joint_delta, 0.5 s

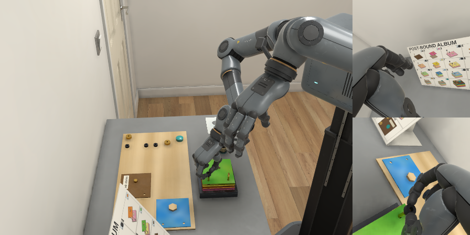R joints 6 64 -51 125 5 -61 78, 455 -223 941, -1 1 -100, 99 -10 -1, 5, tips 17 30 107, 25 58 109, 6 45 63, -14 43 56. L joints 98 57 -64 86 -102 85 -129, 604 60 1367, 0 0 -100, -100 0 0, 96, tips 17 13 122, 29 -106 123, 6 -107 125, -18 -107 121. Torso joints 818. Base. Camera 1103 477 1858, -49 -66 -58, -79 61 -3

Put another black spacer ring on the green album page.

R493473487460470522504495t502506498i500495497m500500500r500500500
